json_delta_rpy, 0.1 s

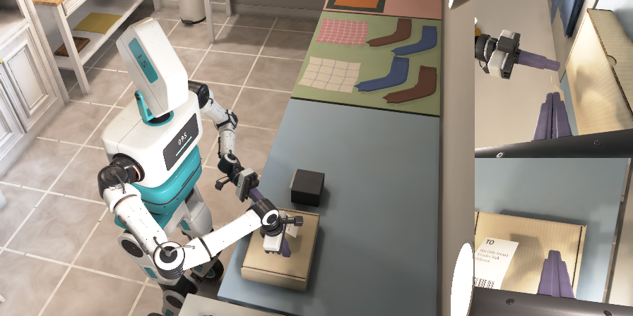R 543 -77 124, 17 20 -96, 20 -96 -17, 0. L 437 37 154, 87 -46 -17, -22 -5 -98, 0. Base. Camera 890 -931 1452, -36 62 -69, 89 44 -7

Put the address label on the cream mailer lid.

{"left": {"position": {"x": 1.1, "y": -5.2, "z": -1.0}}}
